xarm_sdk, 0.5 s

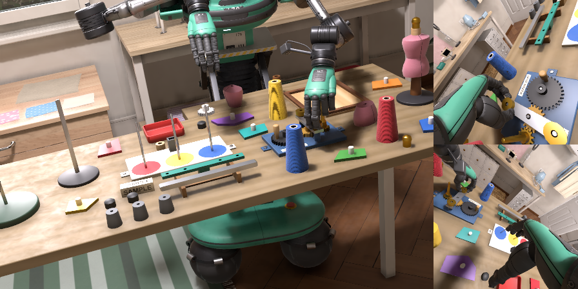R 452 -95 205, 1 -1 -100, 100 0 1, 96, tips 15 -12 123, 21 106 124, 4 106 125, -13 107 122, -28 104 102. L 663 131 64, 1 0 -100, -89 45 -1, 20, tips 16 -31 123, 24 -65 125, 6 -66 125, -10 -40 60, -21 -39 54. Camera 2001 -186 671, -91 4 -42, 11 98 -14
right.set_servo_cartesian([452.1, -95.4, 204.8, 179.3, 0.3, 89.8])
right.set_gripper_position(850)
right.move_thumb(14.9, -12.0, 123.1)
right.move_index(21.1, 105.6, 124.2)
right.move_middle(3.9, 106.3, 125.3)
right.move_ring(-12.5, 106.7, 121.6)
right.move_little(-28.1, 104.3, 102.2)
left.set_servo_cartesian([663.1, 130.9, 63.9, -179.7, 0.1, -116.7])
left.set_gripper_position(175)
left.move_thumb(16.5, -31.0, 123.5)
left.move_index(24.0, -65.1, 125.0)
left.move_middle(6.1, -66.2, 125.0)
left.move_ring(-9.7, -39.8, 60.0)
left.move_little(-20.7, -39.2, 54.3)

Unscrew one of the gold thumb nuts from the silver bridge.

right.set_servo_cartesian([451.9, -95.1, 204.9, 179.3, 0.3, 89.8])
left.set_servo_cartesian([663.8, 131.0, 63.5, -180.1, -0.5, -53.9])
left.set_gripper_position(57)
left.move_thumb(15.2, -41.6, 120.6)
left.move_index(22.2, -58.4, 123.3)
left.move_middle(6.3, -58.6, 122.3)
left.move_ring(-9.7, -40.8, 57.0)
left.move_little(-20.7, -40.2, 52.3)
